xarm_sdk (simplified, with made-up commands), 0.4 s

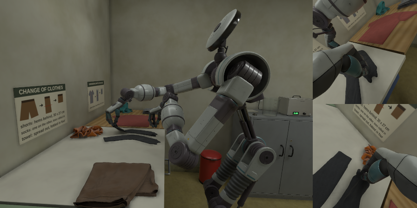R 816 -194 921, -2 0 -100, 90 43 -2, 0, tips 21 48 154, 30 64 155, 6 62 154. L 497 -196 921, 7 -4 -100, -86 50 -8, 0, tips 20 -52 153, 30 -66 155, 6 -63 155. Base. Camera 429 1073 1291, 5 -99 -16, -100 -5 2
right.set_servo_cartesian([815.6, -194.1, 921.5, -179.1, -0.4, 115.7])
right.set_gripper_position(0)
right.move_thumb(20.6, 47.6, 153.5)
right.move_index(30.0, 63.9, 155.2)
right.move_middle(6.3, 61.8, 153.8)
left.set_servo_cartesian([497.2, -196.1, 921.4, -175.3, -0.1, -120.1])
left.set_gripper_position(0)
left.move_thumb(19.9, -51.8, 153.5)
left.move_index(29.7, -65.6, 155.3)
left.move_middle(5.8, -63.3, 154.5)
base.move(0.0, 0.0, 0.0)

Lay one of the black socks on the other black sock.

right.set_servo_cartesian([814.9, -191.0, 926.9, -179.1, -0.4, 115.7])
right.move_thumb(25.7, 85.4, 135.6)
right.move_index(28.3, 38.2, 143.1)
right.move_middle(6.9, 51.2, 147.9)
left.set_servo_cartesian([497.3, -193.5, 927.0, -175.4, -0.1, -120.1])
left.move_thumb(20.9, -54.0, 152.1)
left.move_index(29.7, -62.7, 153.9)
left.move_middle(6.0, -63.1, 153.8)
base.move(-0.1, 0.1, 0.0)
